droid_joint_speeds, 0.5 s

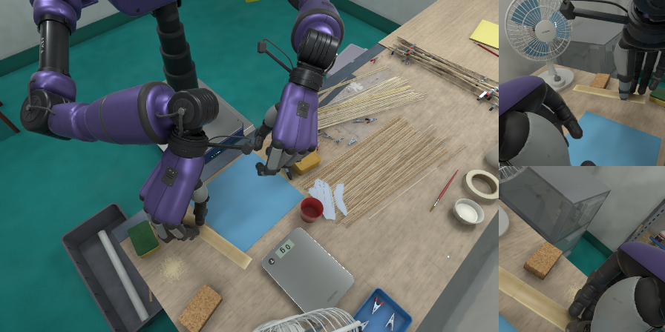R joints 71 36 -50 85 28 -115 101, 906 -509 109, 9 6 -99, 23 -97 -4, 9, tips 27 64 217, 36 96 219, 7 101 218, -22 99 213, -49 99 191. L joints 83 -2 -64 55 78 -59 19, 883 -252 157, -27 -37 -89, -78 62 -2, 25, tips 29 -46 196, 29 -119 197, 11 -76 130, -17 -70 116, -37 -68 105. Torso joints 353. Camera 1226 -600 866, -40 37 -84, 67 74 0

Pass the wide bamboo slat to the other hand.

[-0.14, 0.22, 0.02, 0.62, 0.17, 0.07, -0.26, 1.00, 0.000, 0.000, 0.000, 0.000, 0.000, 0.000, 0.000, 0.000, 0.000, 0.000, 0.000, 0.000, 0.000, 0.000, 0.000, 0.06, 0.01, -0.23, 0.04, 0.13, 0.15, 0.09, 0.85, 0.000, 0.000, 0.000, 0.000, 0.000, 0.000, 0.000, 0.000, 0.000, 0.000, 0.000, 0.000, 0.000, 0.000, 0.000, 0.000]
